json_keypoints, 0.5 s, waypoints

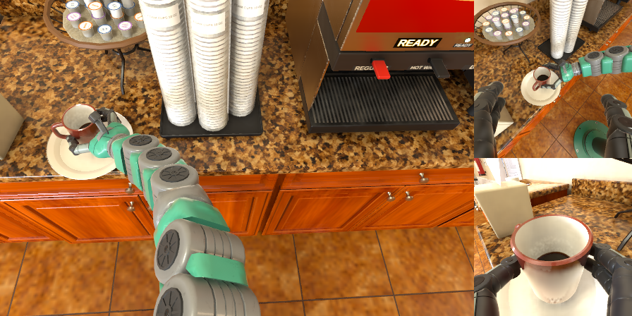R 597 430 91, 20 91 -36, 98 -21 0, 70, tips 0 -43 145, 12 44 146, -12 43 147. L 417 446 376, 65 -23 -72, -35 -94 -1, 126, tips 0 75 145, 12 -74 147, -12 -74 147. Camera 345 -68 731, 46 18 -87, 42 -91 4
{"right": {"points": [573.2, 320.6, 134.6, 552.8, 439.5, 91.4, 640.6, 420.5, 91.1], "thumb": [0.0, -43.5, 145.0], "index": [11.5, 43.7, 146.3], "middle": [-11.5, 43.1, 146.5]}, "left": {"points": [338.6, 473.7, 462.6, 390.9, 377.4, 374.8, 442.4, 514.1, 377.0], "thumb": [0.0, 75.1, 145.4], "index": [11.5, -74.1, 146.5], "middle": [-11.5, -74.1, 146.5]}}

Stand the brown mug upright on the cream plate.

{"right": {"points": [570.5, 335.6, 133.5, 556.5, 453.1, 91.3, 629.7, 438.0, 91.1], "thumb": [0.0, -14.7, 138.6], "index": [11.5, 19.2, 142.4], "middle": [-11.5, 18.5, 142.4]}, "left": {"points": [338.5, 473.9, 462.6, 390.7, 377.3, 374.9, 442.4, 514.0, 376.9]}}
